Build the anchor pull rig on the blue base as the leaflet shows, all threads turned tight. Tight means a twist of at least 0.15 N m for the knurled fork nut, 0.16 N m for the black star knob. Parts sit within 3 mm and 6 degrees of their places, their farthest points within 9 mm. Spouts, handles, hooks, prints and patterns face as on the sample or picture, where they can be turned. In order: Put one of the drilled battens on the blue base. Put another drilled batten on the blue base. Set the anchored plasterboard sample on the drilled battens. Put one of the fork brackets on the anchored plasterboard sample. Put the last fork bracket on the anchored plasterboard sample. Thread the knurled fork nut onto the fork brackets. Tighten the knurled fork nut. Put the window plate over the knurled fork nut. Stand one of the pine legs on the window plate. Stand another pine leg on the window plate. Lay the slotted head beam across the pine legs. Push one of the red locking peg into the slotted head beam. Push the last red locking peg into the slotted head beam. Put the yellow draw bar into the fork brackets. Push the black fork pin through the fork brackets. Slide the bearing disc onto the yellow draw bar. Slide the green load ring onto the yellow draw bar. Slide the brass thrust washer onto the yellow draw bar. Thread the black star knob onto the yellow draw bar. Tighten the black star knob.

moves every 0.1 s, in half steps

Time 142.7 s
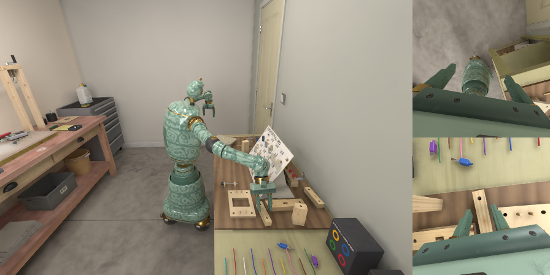C523 R561674426505590456400501491043e502618496 L499649724500600500581500441110e445618766

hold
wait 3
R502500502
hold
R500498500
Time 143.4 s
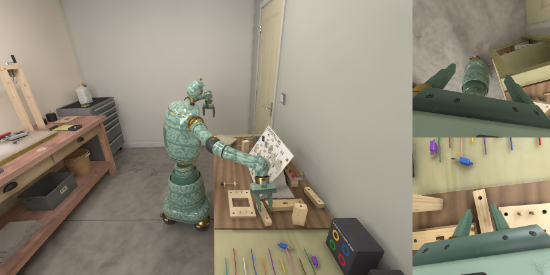C523 R561674426505590456400501491043e503618496 L499649724500600500581500441110e445618766

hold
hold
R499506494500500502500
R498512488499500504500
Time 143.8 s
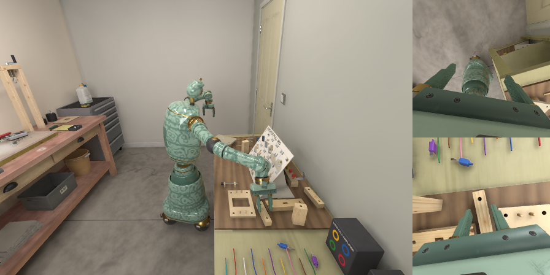C523 R561675425504590457400500491043e504619497 L499649724500600500581500441110e445618766

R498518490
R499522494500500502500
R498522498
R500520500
